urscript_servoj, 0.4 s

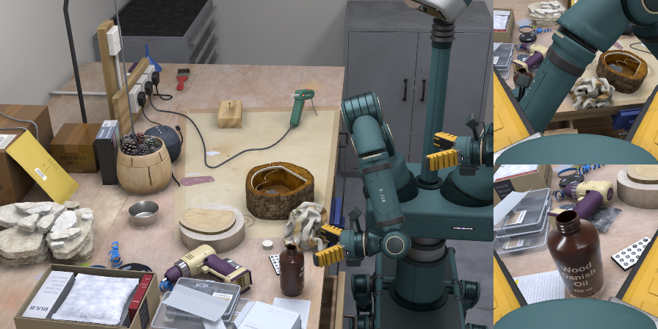R joints -10 45 -6 104 -86 102 -28, 535 -314 1045, -6 -99 -14, -100 6 -4, 87. L joints -15 19 0 101 66 76 66, 466 -55 1290, -22 -96 -14, -97 23 -4, 87. Torso joints 98. Camera 1993 -215 2120, -85 -16 -50, -16 99 -4
servoj([-0.1739, 0.7934, -0.0989, 1.8181, -1.5059, 1.7764, -0.4869]) # right
rq_move(1) # right
servoj([-0.2569, 0.3367, 0.0045, 1.7607, 1.1497, 1.3311, 1.1433]) # left
rq_move(1) # left
set_torso([0.098])

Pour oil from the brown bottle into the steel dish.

servoj([-0.2084, 0.8430, -0.1374, 1.8161, -1.5346, 1.7727, -0.5089]) # right
servoj([-0.2457, 0.3257, 0.0064, 1.8050, 1.2138, 1.3082, 1.1398]) # left
set_torso([0.099])
